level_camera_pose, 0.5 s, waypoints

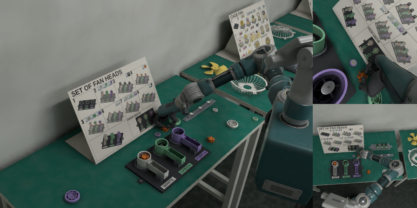R 109 1028 1293, 0 100 0, -98 0 20, 4, tips 17 30 107, 18 56 108, 6 43 73, -10 40 64, -21 39 58. Base. Camera 1035, 4 57 82, 100 -7 0
R527757573500600500402500520004t500500500i500500500m500500500r500500500l500500500 B500500500

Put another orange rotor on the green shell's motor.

R524751570500600500402500520000t500503498i500496498m500500495r500500495l501500496
